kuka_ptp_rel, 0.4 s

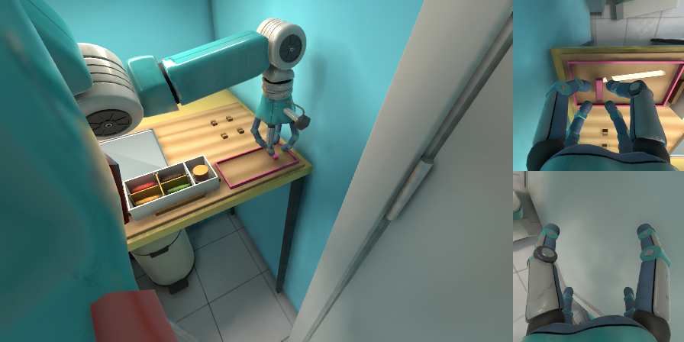R joints -28 7 9 64 110 -28 -46, 189 -365 689, 73 16 -66, 38 -91 20, 126, tips 0 -73 123, 72 0 123, 0 72 123, -72 0 123. L joints 17 29 -9 88 32 -100 47, 429 379 914, 1 0 -100, -82 -58 -1, 33, tips 0 24 123, 23 0 122, 0 -23 122, -23 0 122. Torso joints 637. Base. Head 52 43. Camera 127 65 1237, 45 57 -68, 78 -62 0

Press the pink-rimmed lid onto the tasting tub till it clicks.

L: PTP_REL {A1 -0.68, A2 -0.14, A3 0.05, A4 -1.97, A5 -0.19, A6 2.67, A7 -1.16}
L: GRIP(34.8)
